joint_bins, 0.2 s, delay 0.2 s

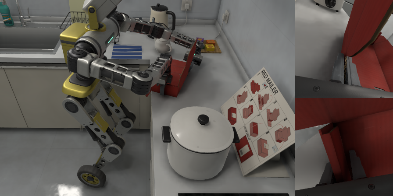R joints 82 8 -97 92 -99 81 -89, 389 40 15, 1 2 -100, 10 99 2, 23. L joints 61 41 -72 37 -30 97 -101, 501 250 55, -13 -96 -26, -98 9 17, 3. Torso joints 358. Base. Camera 573 -1060 896, -18 74 -64, 97 26 2

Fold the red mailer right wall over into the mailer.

136 129 134 132 136 135 129 55 127 129 129 130 127 127 121 0 128 128 128 128
